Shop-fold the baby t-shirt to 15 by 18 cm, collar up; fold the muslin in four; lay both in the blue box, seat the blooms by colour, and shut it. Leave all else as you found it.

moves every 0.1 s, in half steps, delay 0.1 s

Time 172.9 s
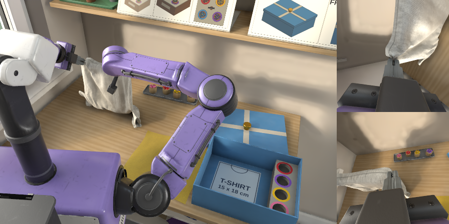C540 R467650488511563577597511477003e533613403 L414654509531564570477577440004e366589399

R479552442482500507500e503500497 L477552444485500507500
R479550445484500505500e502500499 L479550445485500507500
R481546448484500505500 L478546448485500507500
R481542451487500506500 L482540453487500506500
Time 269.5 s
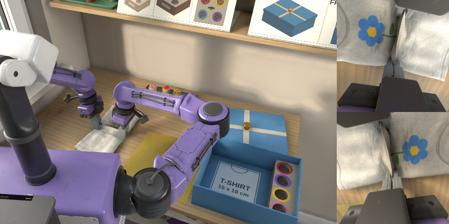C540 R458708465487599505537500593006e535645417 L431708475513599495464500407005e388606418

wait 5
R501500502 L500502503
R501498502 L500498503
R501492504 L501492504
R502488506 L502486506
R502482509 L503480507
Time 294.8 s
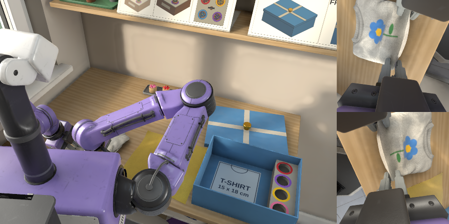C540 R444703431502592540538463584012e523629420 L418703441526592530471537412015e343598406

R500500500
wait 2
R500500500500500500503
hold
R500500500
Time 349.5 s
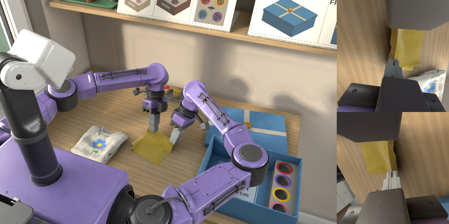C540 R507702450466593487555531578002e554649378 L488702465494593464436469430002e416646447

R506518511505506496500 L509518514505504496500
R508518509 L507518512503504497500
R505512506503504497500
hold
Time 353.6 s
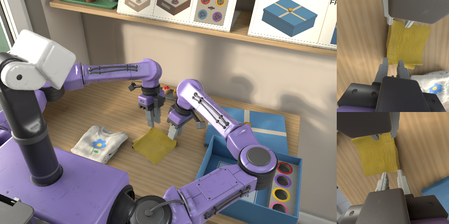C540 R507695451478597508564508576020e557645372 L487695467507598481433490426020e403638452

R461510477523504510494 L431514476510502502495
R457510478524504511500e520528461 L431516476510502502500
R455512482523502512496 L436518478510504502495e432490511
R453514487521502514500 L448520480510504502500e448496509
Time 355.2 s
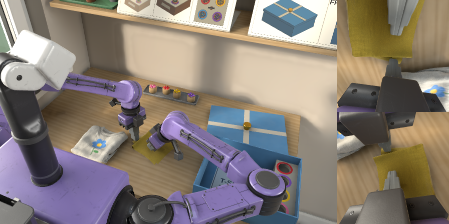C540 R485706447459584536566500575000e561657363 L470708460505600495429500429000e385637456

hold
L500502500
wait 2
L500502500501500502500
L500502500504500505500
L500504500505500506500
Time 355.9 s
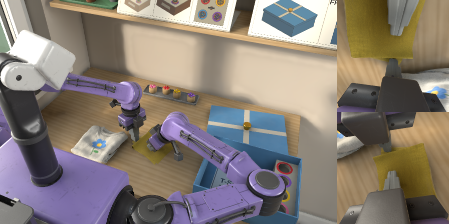C540 R485707447459584536566500575000e561657363 L470709460505600496429500429000e385637456

L500504500506500508500
hold
R500502503500502500500
R499502506500506500500
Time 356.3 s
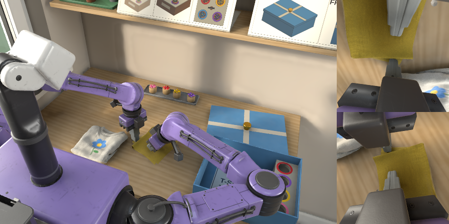C540 R485707447459584536566500575000e561657363 L470709460502600499429500429000e387636455

R499502508500508500500
R498502510500510500500
R497502513499512498500
R497502513499512498500
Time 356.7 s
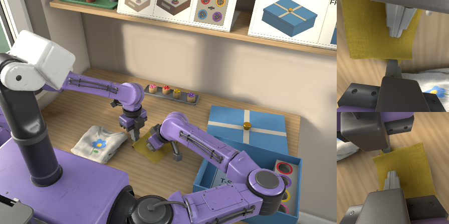C540 R485707448460584538569500573000e561657364 L470709460501600499429500429000e387636455

R497502513500512500500
R500502513500512500500
R500502513500512500500
R500502513500514500500
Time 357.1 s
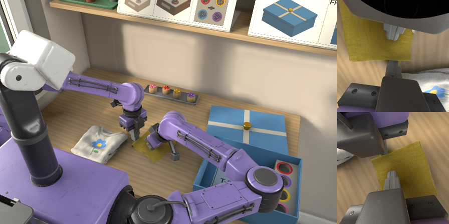C540 R485707450462584540573500569000e561656365 L470709460501600499429500429000e387636455

R500502513500514500500
R500502513500514500500
R499502511500512500500
R499502511500510500500
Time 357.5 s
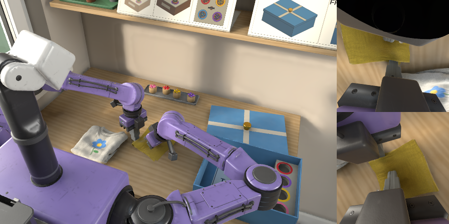C540 R485707452466584542578500563000e560656366 L470709460501600499429500429000e387636455

hold
hold
hold
hold
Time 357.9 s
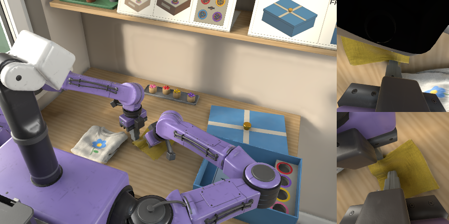C540 R485707453467584544580500561000e560655367 L470709460501600499429500429000e387636455

R500500503
R500498503
R500494503
R500488500e498500501
R500484500
R502480499 L498502501
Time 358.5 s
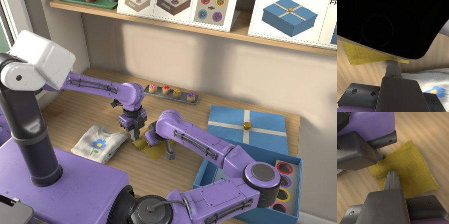C540 R485706453467584544580500560000e560655367 L470709460501600499429500429000e387636455

R503478497497502497500 L498496504
R505474493495504497510 L495488507499498498510
R509468485489508493508 L491472515496496495508
R514464479484510490510 L488456520494496492500e468496502
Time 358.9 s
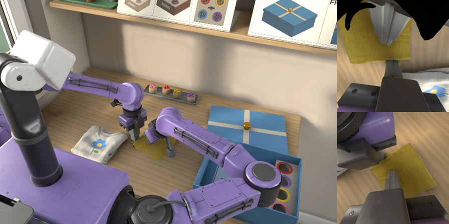C540 R485703452468585543580500560010e560653367 L470708460501600498430500429010e386635455

R519460472479512486500 L485442525492494491504
R520460468477514485507e495460507 L481436531492494491507
R522460467477514485500 L482436532491492492500
R520464468477514485500 L484440531491492492500
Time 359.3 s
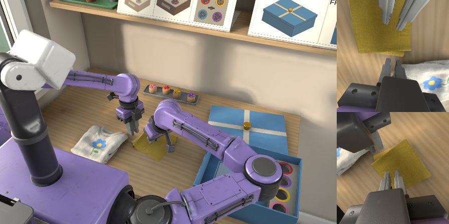C540 R488697448476590536584501554013e559647368 L467700464506600495432500427013e381634455

R517470473481512487500 L486450524492494493500
R512478480485510491500 L490462519495496494500
R508486488491506495500 L493476511
R505492493495502497503 L497488505499498498503
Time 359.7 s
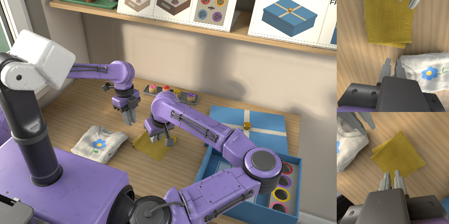C540 R490692444484594529587500549013e558642369 L465693468510599491434500425013e378632455

hold
hold
R500500500
hold
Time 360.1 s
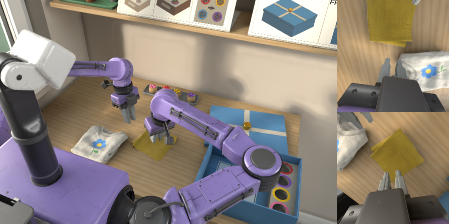C540 R491692444485595527587500549016e558642369 L465692468510599491435500424016e378632455

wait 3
L494502499498502501500
L486506499498504504500e497488497
L474512500498504507500e497470490
L461516503498504510500e496452483
L445520508496502514500e494442477
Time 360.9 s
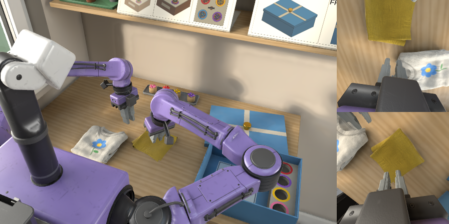C540 R491692444485595527587500549016e558642369 L463693468508599490433498425016e377629454

L427518518497498515500e492428468
L409514530497494515500e487418459
L392506541497488513500e482410450
L379494551498480510500e479410442
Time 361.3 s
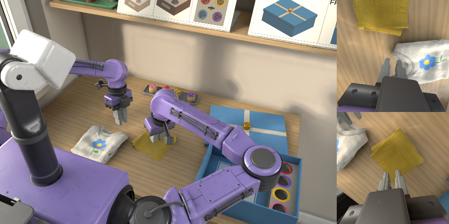C540 R491692444485595527587500549016e558642369 L453696471501599489434492425016e376618448

L370482562499474506500e476412435
L366472567504468502500e473416432
L368462569507466497500e470422429
L372454565509464492500e472432430
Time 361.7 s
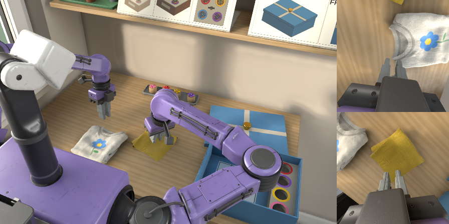C540 R491692444485595527587500549016e558642369 L434694480500599488444490417016e371605439

L383452559511466491500e473442435
L398456549511470491500e476454442
L419462537509476492500e483466454
L443474525506484495500e489478468
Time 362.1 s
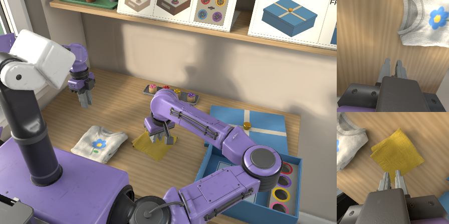C540 R491692444485595527587500549016e558642369 L419688488505600493457496410016e368599431

L467484514
hold
hold
hold
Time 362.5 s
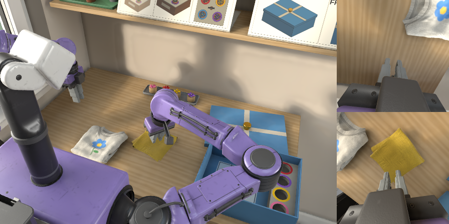C540 R491692444485595527587500549016e558642369 L412684491508600496464500407016e366596427

hold
R494500499500504500500
R487498500497508500507 L500500500
R474498503496514498500
R461494506492520496508
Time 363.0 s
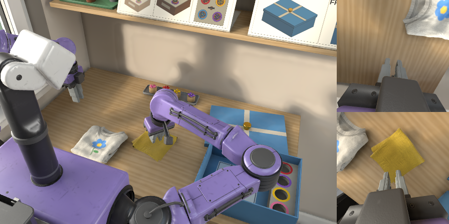C540 R490692444486595527588500547023e557641371 L412684491508600496464499407016e366596427

R447494507489528496500e461472557
R437492508488534494509
R427492508486538496500
R421492507486542496509
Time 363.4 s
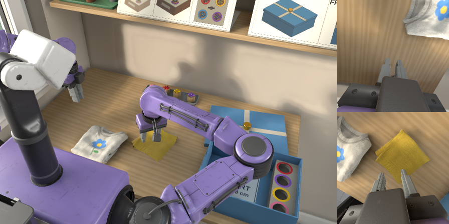C540 R484691445490597524593500536040e553637377 L412684491508600496464499407016e367596428

R417492508486544496500 L500500500502500499500
R417494508485544497506e414450565
R418494510486542499500e414460559
R422496509486538499505e418470554
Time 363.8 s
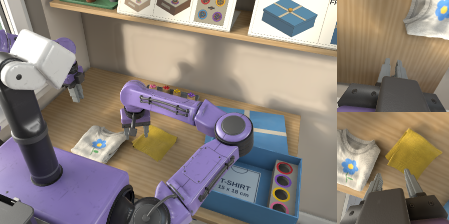C540 R470690446498599517599500513055e538628390 L412684491508600497464500407016e366596427

R424498510487536500500e420476547
R425502509488536502505e422480543
R424508510488536502500e421484539
R422512512488536502505e418490538
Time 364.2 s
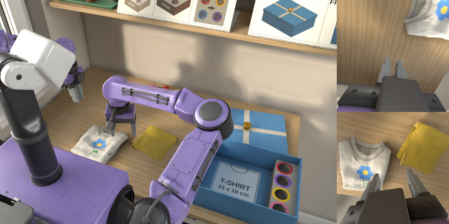C540 R459690448501599510600500493065e526624397 L412684491508600497464500407016e366596427

R420518513488536502500e418500538
R422520515490536503503
R429524514491534502500
R435526512493530503500
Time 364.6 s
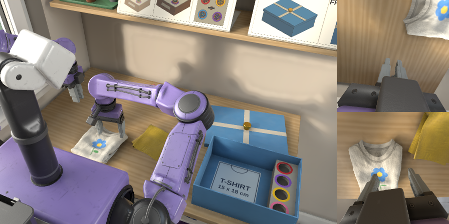C540 R447692450501600504597500475073e514624402 L412684491508600497464500407016e366596427

R449526510494524502500
R462526507495516504500
R478526505
R488528502498504501500
